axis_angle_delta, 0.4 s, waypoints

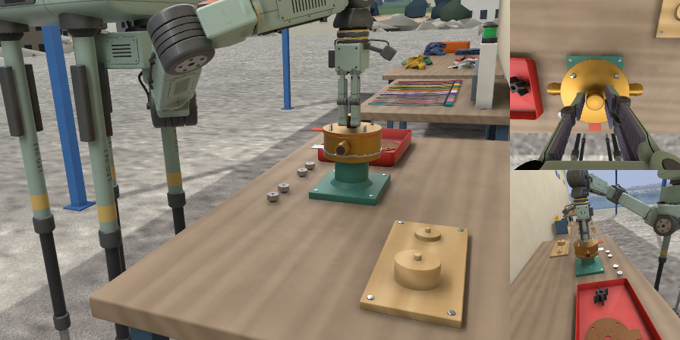R 662 13 165, 0 0 -100, 1 -100 0, 33. Base. Camera 901 -967 350, -41 86 -29, 91 42 -5

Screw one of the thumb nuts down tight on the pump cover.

position: 0.0 0.0 1.0; rotation: -0.04 0.86 -0.51 0.1
base: 0.0 0.0 0.0
